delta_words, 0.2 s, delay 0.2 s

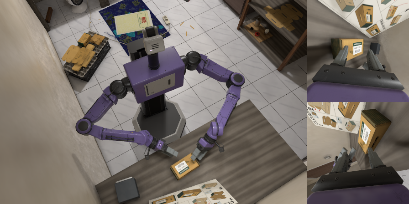R 22 1353 328, 83 41 -38, -37 91 17, 59. L 155 1355 307, -53 57 -63, -61 -77 -19, 57. Base. Camera 1480, -6 89 44, 100 7 0

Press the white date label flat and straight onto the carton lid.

R left 32 up 18 away 21 open 1 L right 24 up 18 away 28 tipaway 0 open 3
